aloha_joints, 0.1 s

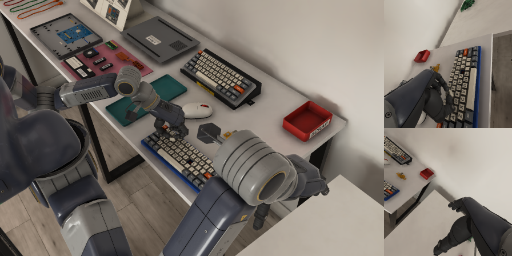R joints 96 76 -39 99 85 -105 -6, 334 -489 366, 0 0 -100, 100 0 0, 96, tips 15 -12 123, 21 106 124, 4 106 125, -13 107 122, -28 104 102. L joints 28 34 -68 95 35 -69 -4, 465 -7 60, 0 1 -100, -64 77 1, 4, tips 18 -33 106, 18 -59 108, 6 -45 63, -10 -42 56, -22 -42 51. Torso joints 622. Base. Camera -2 -676 920, 44 55 -71, 74 -67 -5
[0.490, 0.594, -1.194, 1.658, 0.604, -1.210, -0.064, 0.04, 0.018, -0.033, 0.106, 0.018, -0.059, 0.108, 0.006, -0.045, 0.063, -0.010, -0.042, 0.056, -0.022, -0.042, 0.051, 1.683, 1.331, -0.674, 1.733, 1.485, -1.836, -0.098, 1.00, 0.015, -0.012, 0.123, 0.021, 0.106, 0.124, 0.004, 0.106, 0.125, -0.013, 0.107, 0.122, -0.028, 0.104, 0.102, 0.622, 0.000, 0.000, 0.000]

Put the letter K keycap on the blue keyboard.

[0.357, 0.720, -1.180, 1.499, 0.889, -1.159, -0.362, 0.00, 0.018, -0.038, 0.103, 0.019, -0.052, 0.105, 0.006, -0.045, 0.063, -0.010, -0.043, 0.056, -0.022, -0.042, 0.051, 1.683, 1.332, -0.673, 1.731, 1.486, -1.837, -0.098, 1.00, 0.015, -0.012, 0.123, 0.021, 0.106, 0.124, 0.004, 0.106, 0.125, -0.013, 0.107, 0.122, -0.028, 0.104, 0.102, 0.621, 0.000, 0.000, 0.000]
